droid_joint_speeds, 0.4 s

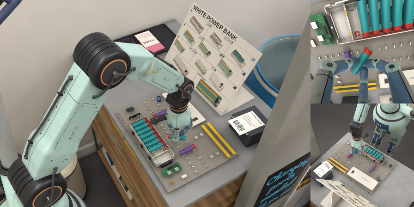R joints -10 26 107 -6 39 -36, 464 73 71, 3 -4 -100, 64 77 -1, 14, tips 0 -19 146, 10 9 143, -9 9 143. Torso joints 275. Base. Camera 40 -531 1062, 32 59 -74, 88 -48 0

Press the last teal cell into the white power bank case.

[0.08, -0.09, 0.17, 0.25, -0.08, 1.08, 1.00, 0.000, 0.000, 0.000, 0.000, 0.000, 0.000, 0.000, 0.000, 0.000, 0.000, 0.000, 0.000, 0.000]
